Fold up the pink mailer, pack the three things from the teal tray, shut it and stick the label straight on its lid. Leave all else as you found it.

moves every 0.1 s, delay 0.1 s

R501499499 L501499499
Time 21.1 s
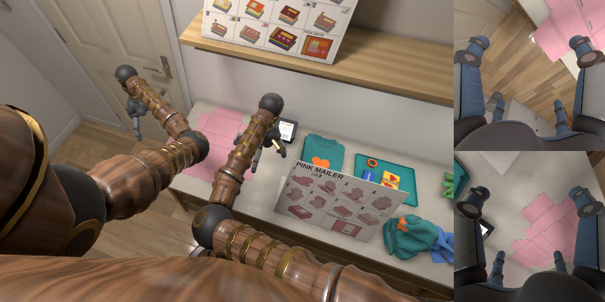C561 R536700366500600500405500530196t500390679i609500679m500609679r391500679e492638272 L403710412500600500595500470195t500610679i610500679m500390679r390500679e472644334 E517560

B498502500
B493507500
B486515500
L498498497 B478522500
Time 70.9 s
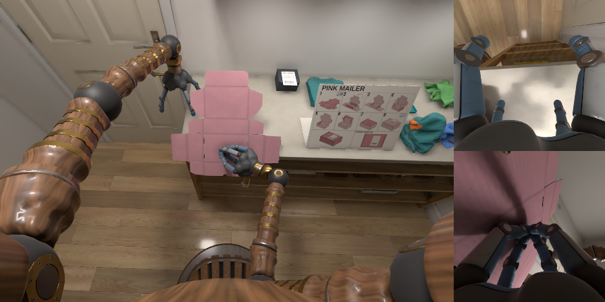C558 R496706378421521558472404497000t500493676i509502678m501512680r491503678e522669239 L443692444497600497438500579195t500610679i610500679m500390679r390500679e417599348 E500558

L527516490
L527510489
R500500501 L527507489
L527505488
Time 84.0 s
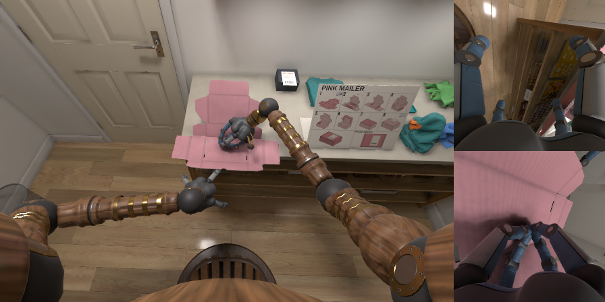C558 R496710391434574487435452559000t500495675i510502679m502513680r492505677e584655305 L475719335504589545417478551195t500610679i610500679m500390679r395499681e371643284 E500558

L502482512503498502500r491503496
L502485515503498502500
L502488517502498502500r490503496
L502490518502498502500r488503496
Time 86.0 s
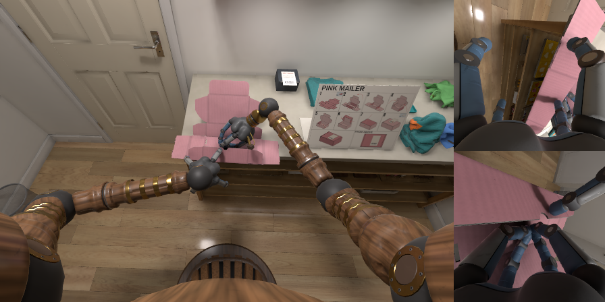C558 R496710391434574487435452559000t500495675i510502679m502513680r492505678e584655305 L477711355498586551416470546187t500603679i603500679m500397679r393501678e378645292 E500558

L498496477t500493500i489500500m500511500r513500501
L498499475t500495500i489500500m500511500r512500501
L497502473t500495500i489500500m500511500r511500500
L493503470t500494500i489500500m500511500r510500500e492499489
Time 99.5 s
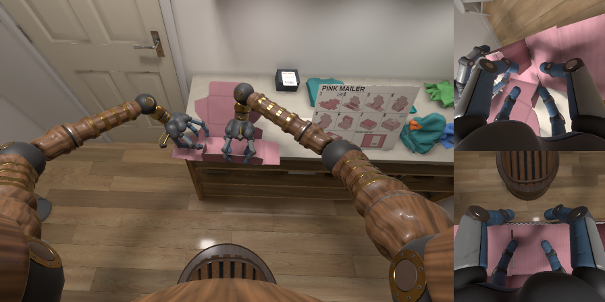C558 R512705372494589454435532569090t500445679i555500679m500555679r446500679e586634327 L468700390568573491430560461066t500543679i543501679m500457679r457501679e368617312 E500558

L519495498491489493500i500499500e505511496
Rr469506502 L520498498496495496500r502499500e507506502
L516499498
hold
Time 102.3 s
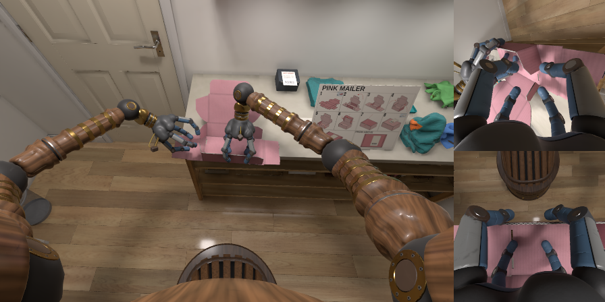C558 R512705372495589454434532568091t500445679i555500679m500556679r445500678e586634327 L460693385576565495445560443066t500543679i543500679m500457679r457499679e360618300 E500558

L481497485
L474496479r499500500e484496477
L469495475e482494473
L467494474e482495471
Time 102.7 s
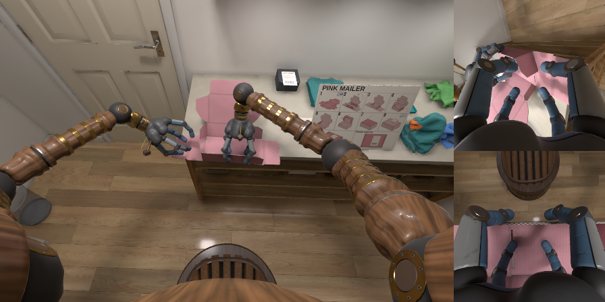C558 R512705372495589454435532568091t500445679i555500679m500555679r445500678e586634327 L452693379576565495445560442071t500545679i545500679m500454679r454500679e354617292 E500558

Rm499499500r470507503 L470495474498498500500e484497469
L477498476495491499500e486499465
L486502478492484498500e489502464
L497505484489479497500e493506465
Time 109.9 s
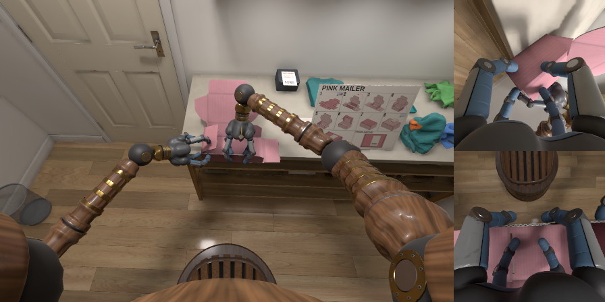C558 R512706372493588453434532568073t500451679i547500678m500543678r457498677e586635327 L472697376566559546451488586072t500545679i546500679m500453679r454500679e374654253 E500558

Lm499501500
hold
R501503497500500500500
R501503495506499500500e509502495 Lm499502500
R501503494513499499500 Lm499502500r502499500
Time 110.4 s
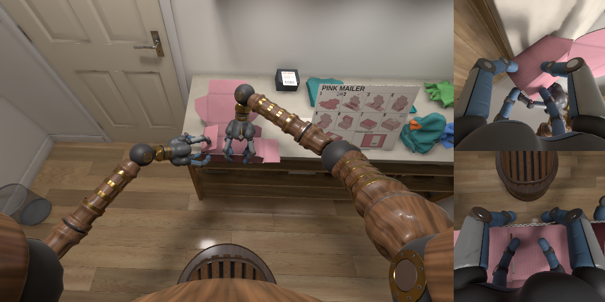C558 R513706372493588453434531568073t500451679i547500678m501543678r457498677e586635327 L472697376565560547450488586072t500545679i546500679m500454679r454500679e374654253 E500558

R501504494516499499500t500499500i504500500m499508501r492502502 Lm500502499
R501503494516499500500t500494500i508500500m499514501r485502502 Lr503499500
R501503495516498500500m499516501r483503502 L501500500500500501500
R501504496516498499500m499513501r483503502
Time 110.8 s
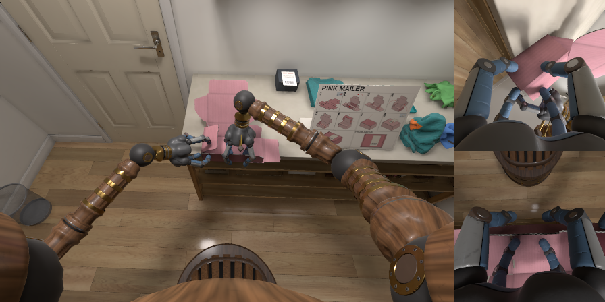C558 R513707371495596474433516573080t500449679i550500679m500548678r455498677e594639320 L472697376565560547450488586072t500545679i546500679m500454679r454501679e374654253 E500558

R501504497516499499500m500509501r485503503
R501502497515499499500m500505501r487502503
R501495494509500500500m500497500r489502502e510502492
R500487490m500494500r494501501
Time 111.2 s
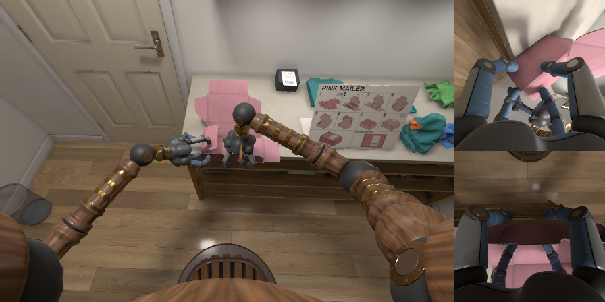C558 R513709371497600498432500573097t500445679i555500679m500561679r441501679e600643313 L472697376565560547450488586072t500545679i546500679m500454679r454501679e374654253 E500558

R500481489r505499499 Lm499502500r503498499
R500479488r509498499
R500478488m500498500
R500477488r505499500
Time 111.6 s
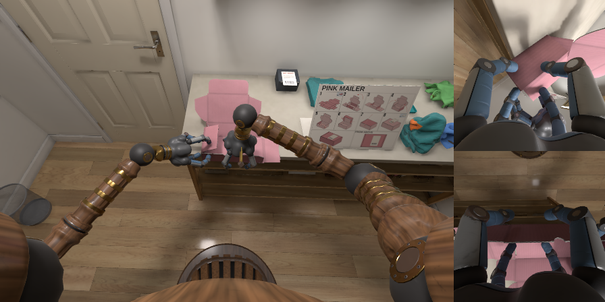C558 R512701366497600500432497573091t500445679i555500679m500556679r441501679e603642311 L472697376565560547450488586072t500545679i546500679m500454679r454500679e374654253 E500558

R500479490e503494505 Lr504498499
R501482494t500502500i498500500m500497500r503500500e506488510
R500484505500499503500t500508500i492500500m500491500r507500500e506488510
R499484517501499506500t500512500i489500500m500489500r512500500e504491507
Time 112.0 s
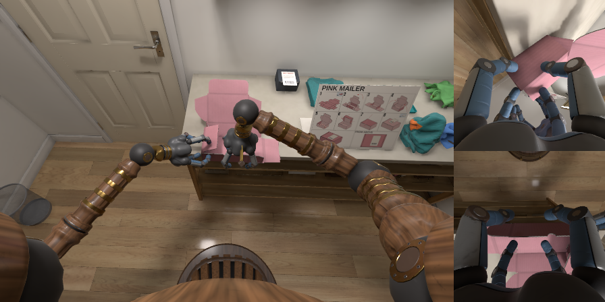C558 R512692363497600501432497573089t500445679i554500679m500554679r446500679e605640313 L472697376565560547450488586072t500545679i546500679m500454679r454500679e374654253 E500558

R498480528501499509500t500503499i496500499m500495498r506500498e503492506
R498475534502499511500t500510497i485500496m500484495r517500495e503491507
R498473537502499512500t500503500i497500500m500497500r503500500e503491507
R498473539503499513500t500505499i494500499m500494499r506500499e502491507 Lr504498499
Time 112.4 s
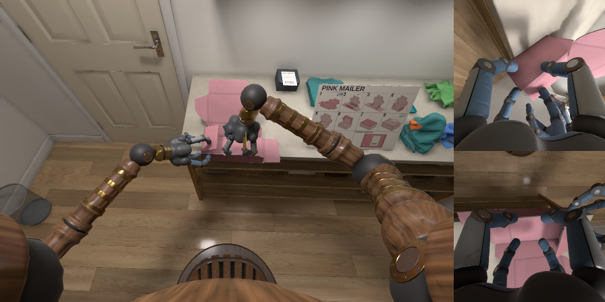C558 R511683374484599502432488572067t500455677i544500677m500542677r458500677e607635316 L472697376565560546450488586072t500545679i546500679m500454679r454500679e374654253 E500558

R497472540503499513500t500497501i503500502m500505502r496500502e501491508
R497472539503500513500t500503499i495500499m500495499r504500499e499492509
R498472539503500513500t500508498i487500496m500487496r512500496e498492509 L501500499
R498473539503499513500t500499501i500500501m500501501r499500501e497491509 Lr505497499
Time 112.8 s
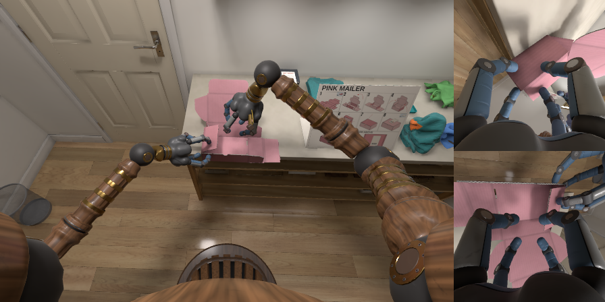C558 R508671392466594505435473571062t500458677i540500678m500539677r461500677e607631320 L472697376565560547450488586072t500545679i546500679m500454679r454500679e374654253 E500558

R498473539503499513500i507500503m500508503r492500503e495490510 Lm500502500
R498473539504500513500i510500503e494491511 Lm500502499
R498473539504500513500t500498501e493491512
R498473539503500513500e491489513
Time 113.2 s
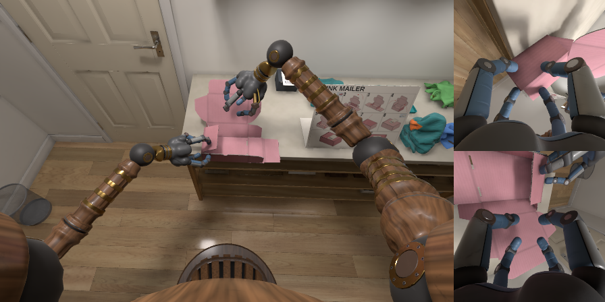C558 R507659410449585507440458569063t500458678i541500679m500541679r459500679e605626325 L472697375565560547450488586071t500545679i546500679m500455679r454500679e374654252 E500558

R498474539503500513500e488488514
R498475539504500513500e487488514
R495480537504500512500
R491488534503500510500 Lm500502500
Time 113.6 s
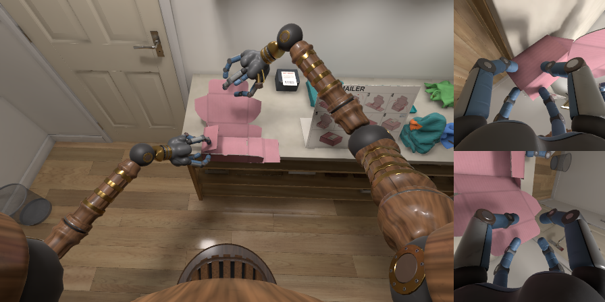C558 R505647428433574510449445566065t500457679i543500679m500542679r457500679e600621331 L472697375565560547450488586071t500545679i546500679m500455678r455500679e374654252 E500558

R486501526502500506500 Lr503498499
R483512517 Lm499501500
R482517511
R483518509
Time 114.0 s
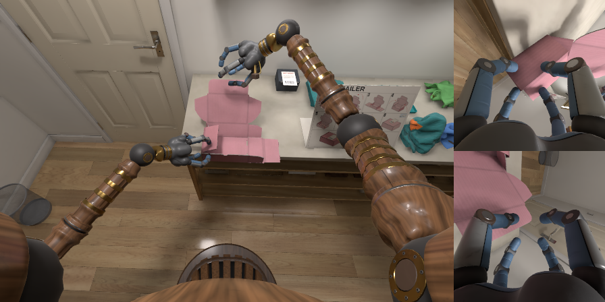C558 R499646440426566511454439564065t500457679i543500679m500542679r457500679e591617337 L472697375565560547450488586071t500545679i546500679m500455679r455500679e374654252 E500558

R486518505
R489517500
R494515493
R498512488 L501500499
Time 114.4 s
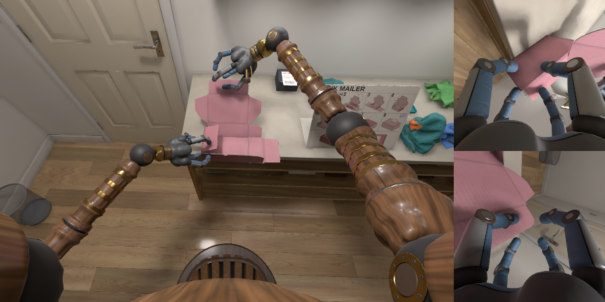C558 R492654443426566511454439564065t500457679i543500679m500542679r457500679e585618339 L472697375565560546450488586071t500545679i546500679m500454679r454500679e374654252 E500558

R501511487e506509493
R501508487
R501500485
R500490481 Lr503497500
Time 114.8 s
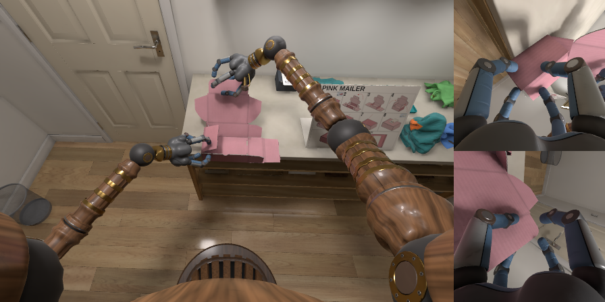C558 R492659438426567512455438564065t500457679i543500679m500542679r457500679e587622335 L472697375565560547450488586071t500545679i546500679m500454679r454500679e374654252 E500558

R501485479
R500485478 Lm500501501
R500487477
R500488477 Lm500501500r503499499
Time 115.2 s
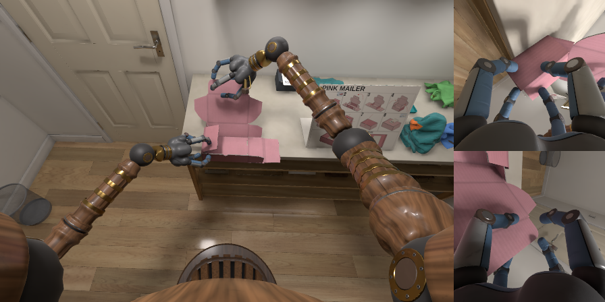C558 R491654430426567512455438564065t500457679i543500679m500542679r457500679e592627331 L472697375565560546450488586072t500545679i546500679m500454679r455499679e374654252 E500558

R500488477e510505492
R500488477e509504492 Lr502499499
R500490476e508506491 Lr502500499
R499492475
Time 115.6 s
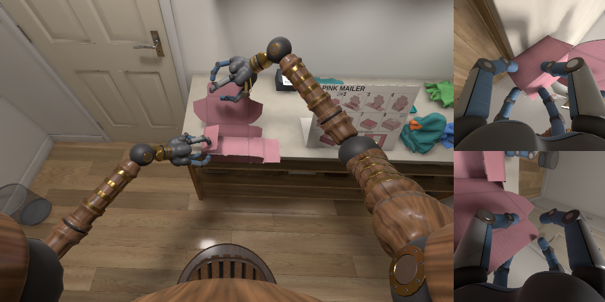C558 R491649420426567512455438564065t500457679i543500679m500542679r457500679e597630326 L472697375565560546450488586072t500545679i546500679m500454679r455499679e374654252 E500558

R499492475
R500492475
R500494475
R500495475
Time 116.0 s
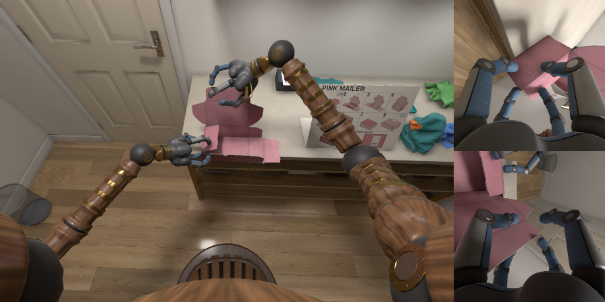C558 R491646410426567512455438564065t500457679i543500679m500542679r457500679e600634321 L472697375565560546450488586072t500545679i546500679m500454679r454499679e374654252 E500558

R500496475 Lm499501499r502500500
R499498476e505508489
R500498485r501500500
R500499494
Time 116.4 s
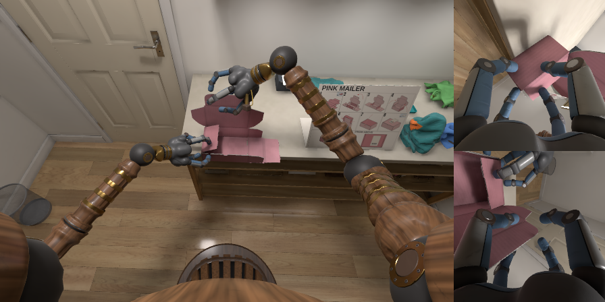C558 R490644399426566512455438564065t500457679i543500679m500542679r457500679e602639316 L472697375565560546450488586072t500545679i546500679m500454679r454500679e374654252 E500558

hold
Rr501500499
R501499498 Lm500501500
R501499490 Lr502501500
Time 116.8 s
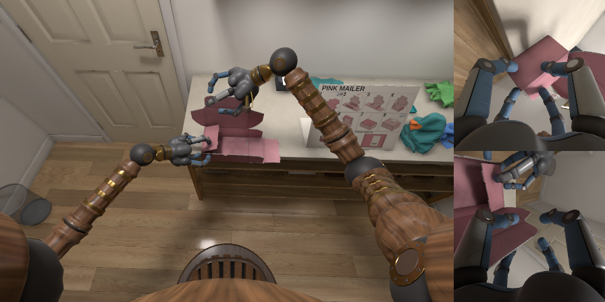C558 R490645398426567512455438564066t500457679i543500679m500542679r457500679e602639315 L472697375565560546450488586071t500545679i546500679m500454678r454500679e374654252 E500558

R500499484 Lr502501499
R500498488r501500500
hold
hold
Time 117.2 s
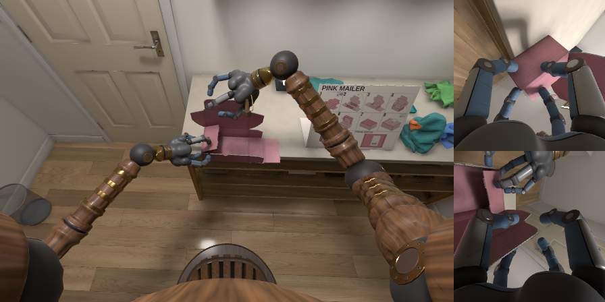C558 R490644394426566512455438564066t500457679i543500679m500542679r457500679e603641313 L472697375565560546450487586071t500545679i546500679m500455679r455500679e374654253 E500558

hold
L503502500499497504500r502500500
L505503501498494507500
Rr501499500 L506503500498493507500
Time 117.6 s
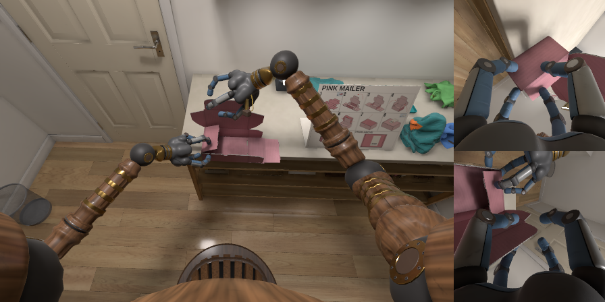C558 R490644394426567512455438564066t500457679i543500679m500542679r457500679e603641313 L473698376563562547449487585071t500545679i546500679m500454679r454500678e375655252 E500558

L504503499498494506500
L503504499498496505500
L502505499498497505500m500500501
L501505500498498503500
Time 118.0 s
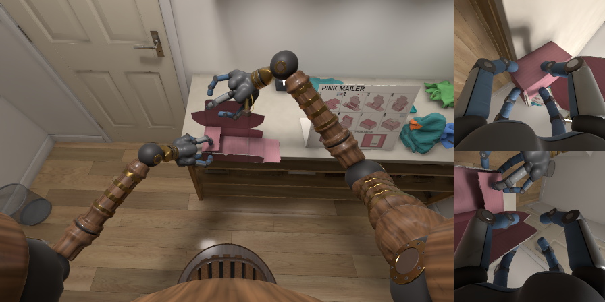C558 R490644394426567512455438564066t500457679i543500679m500542679r457500679e603641313 L473699376554568550444485581071t500545679i546500679m500455679r455500679e380658252 E500558

L501505500498499502500r500500501
L501505500
Rr502500500 L500505500499500499500m501501499
L499506500498501498500
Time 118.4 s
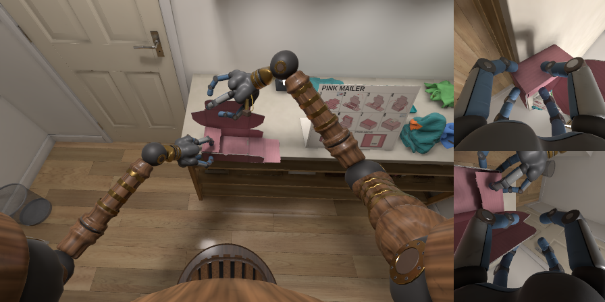C558 R490644394426567512455438564066t500457679i543500679m500542679r457500679e603641313 L474702376551571549443485581072t500545679i546500679m500454680r454500679e382659253 E500558

L499506500498502498500r501500500
L499507501498503497500
L499508501498503496500r501500499
Rr501500499 L499508501498503495500
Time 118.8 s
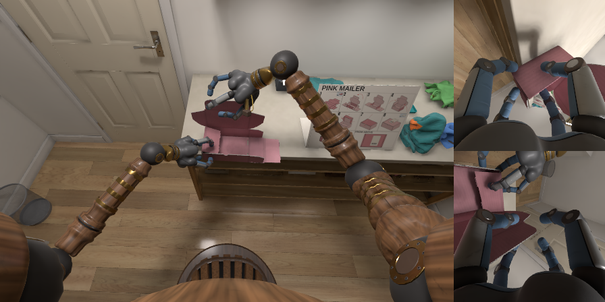C558 R490644394426567512455438564066t500457679i543500679m500542679r458500679e603641313 L474704376555570546445490583071t500545679i546500679m501454679r454500679e380658255 E500558

L498508501498504495500m499500500
L497508501498504495500r504501499e496496508
L498507501498504494500
Rr500500499 L499504500r506501499
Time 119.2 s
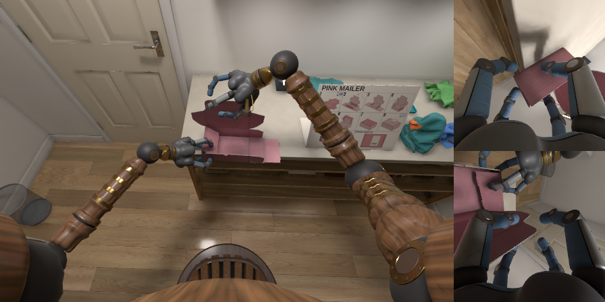C558 R490644394426567512455438564066t500457679i543500679m500542679r458500679e603641313 L473707377563566540449496586071t500545679i546500679m500454679r451499679e377656257 E500558

Rr499500500 Lr506501499
Lr507502499
Lr508502499
hold
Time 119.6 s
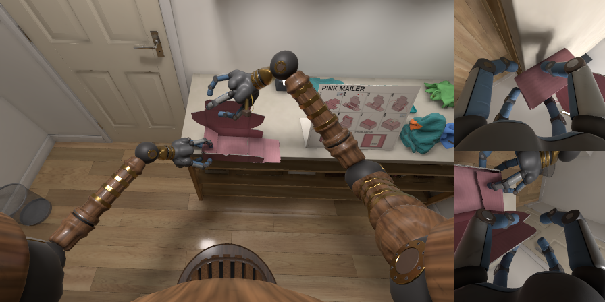C558 R490644394426567512455438564066t500457679i543500679m500542679r457500678e603641313 L473708377566564539451499587071t500545679i546500679m500454679r451499679e377655258 E500558

Rr501500500 L499501500r508502499
Rm500499500r500499500 Lr508501498
R501500504t500505500i495500500m500495500r499500500
R502500512 Lr508501498
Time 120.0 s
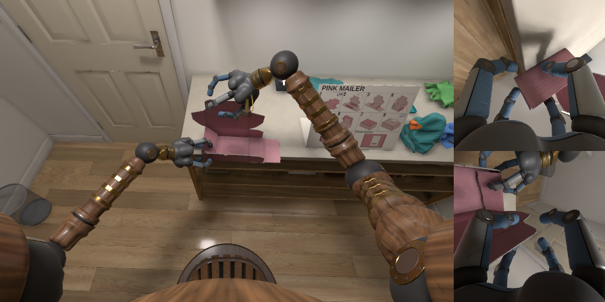C558 R490644394426567512455438564066t500457679i543500679m500542679r457500679e603641313 L473708377566564539451499587071t500545679i546500679m500454679r453500679e377655258 E500558

R502499519t500505500i495500500m500495500
R502499521t500505500i495500500m500494500
R502499520t500505500i495500500m500495500
R502497520t500505500i495500500m500494500e499488513
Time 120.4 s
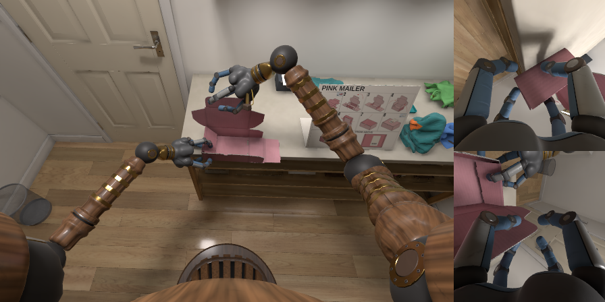C558 R491644401426567511454439564053t500464679i537500679m500536679r456500679e601638317 L473708377566564539451499587071t500545679i546500679m500454679r454500679e377655258 E500558

R504489515t500505500i495500500m500494500e501486512
R505477505t500505500i495500500m500494500e503487510
R507472494t500505500i495500500m500494500e506490506 Lr508501498
R508473485t500505500i495500500m500494500e509495500
